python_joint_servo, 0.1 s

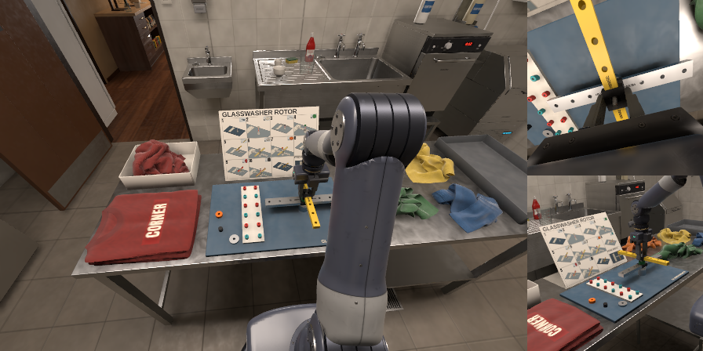R joints 7 37 87 0 56 -7, 516 -59 105, 0 0 -100, 0 -100 0, 36. Torso joints 527. Base. Head -6 45. Camera 22 146 706, 70 -7 -71, -10 -100 0
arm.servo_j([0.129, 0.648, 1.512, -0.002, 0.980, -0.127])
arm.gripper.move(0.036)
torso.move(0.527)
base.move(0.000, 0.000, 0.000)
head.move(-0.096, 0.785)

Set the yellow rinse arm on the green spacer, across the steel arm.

arm.servo_j([0.128, 0.660, 1.513, -0.003, 0.969, -0.134])
arm.gripper.move(0.000)
